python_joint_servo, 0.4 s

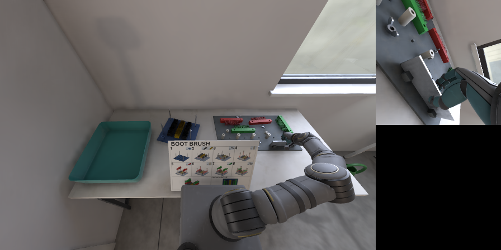R joints 81 71 46 66 -34 22 -52, 454 -476 58, 0 -34 -94, 100 0 -1, 17, tips 12 25 105, 20 54 105, 5 55 105. Torso joints 581. Base. Head 0 50. Camera 17 157 749, 64 0 -77, 0 -100 0
arm.servo_j([1.409, 1.234, 0.795, 1.155, -0.600, 0.382, -0.913])
arm.gripper.move(0.017)
arm.move_thumb(0.012, 0.025, 0.105)
arm.move_index(0.020, 0.054, 0.105)
arm.move_middle(0.005, 0.055, 0.105)
torso.move(0.581)
base.move(0.000, 0.000, 0.000)
head.move(0.000, 0.871)

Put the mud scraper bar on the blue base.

arm.servo_j([1.409, 1.235, 0.794, 1.154, -0.600, 0.381, -0.913])
arm.gripper.move(0.007)
arm.move_thumb(0.012, 0.031, 0.105)
arm.move_index(0.020, 0.048, 0.105)
arm.move_middle(0.005, 0.051, 0.105)
